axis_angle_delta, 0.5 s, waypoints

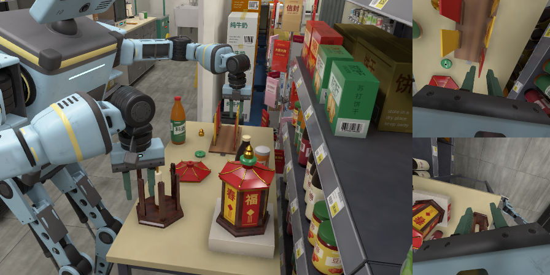R 466 -274 239, 0 0 -100, -80 -60 0, 39. L 514 428 164, 2 0 -100, 98 17 2, 26. Base. Camera 810 -840 701, -28 85 -44, 95 32 2

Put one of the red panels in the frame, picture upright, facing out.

right position: 0.0 0.0 0.0
left position: 0.0 -0.1 -2.4; rotation: 0.53 0.65 -0.55 0.1
base: 0.0 0.0 0.0
